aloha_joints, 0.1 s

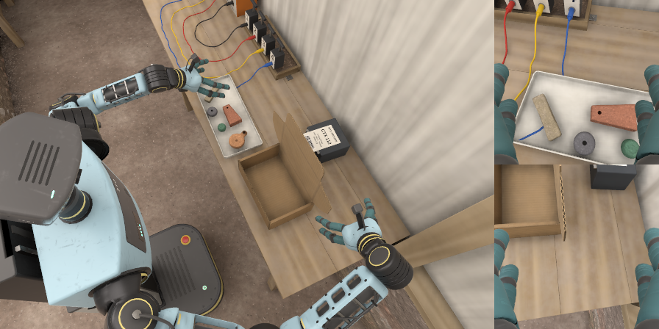R joints 64 41 -39 70 94 -89 24, 600 -218 248, 17 64 -75, 99 -12 13, 112, tips 19 -66 131, 19 66 131, -19 66 131, -19 -66 131. L joints -24 45 22 133 28 -60 119, 484 398 170, 81 13 -57, 16 -99 0, 112, tips 19 66 131, 19 -66 131, -19 -66 131, -19 66 131. Torso joints 702. Base. Camera 283 -329 1101, 16 38 -91, 90 -43 -1
[-0.422, 0.787, 0.385, 2.320, 0.485, -1.051, 2.081, 1.00, 0.019, 0.066, 0.131, 0.019, -0.066, 0.131, -0.019, -0.066, 0.131, -0.019, 0.066, 0.131, 1.110, 0.723, -0.673, 1.226, 1.642, -1.553, 0.428, 1.00, 0.019, -0.066, 0.131, 0.019, 0.066, 0.131, -0.019, 0.066, 0.131, -0.019, -0.066, 0.131, 0.702, 0.000, 0.000, 0.000]

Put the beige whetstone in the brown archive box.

[-0.415, 0.781, 0.374, 2.316, 0.466, -1.061, 2.096, 1.00, 0.019, 0.063, 0.131, 0.019, -0.063, 0.131, -0.019, -0.063, 0.131, -0.019, 0.063, 0.131, 1.110, 0.723, -0.673, 1.228, 1.642, -1.554, 0.429, 1.00, 0.019, -0.066, 0.131, 0.019, 0.066, 0.131, -0.019, 0.066, 0.131, -0.019, -0.066, 0.131, 0.702, 0.000, 0.000, 0.000]
